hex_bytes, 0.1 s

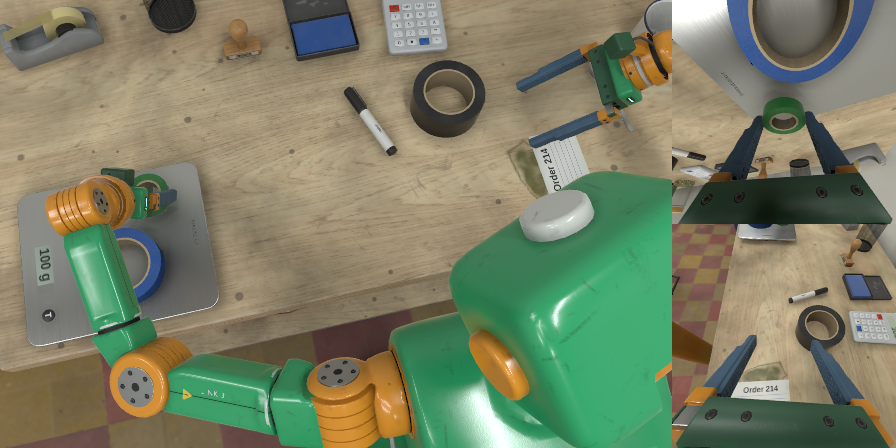R 287 794 429, -71 70 -8, -10 1 99, 80. L -272 862 330, 3 90 43, -100 0 8, 60. Camera 924, 1 95 31, 100 -1 0

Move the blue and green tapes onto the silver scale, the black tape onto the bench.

80080080080080080000081680E8248008008005E2
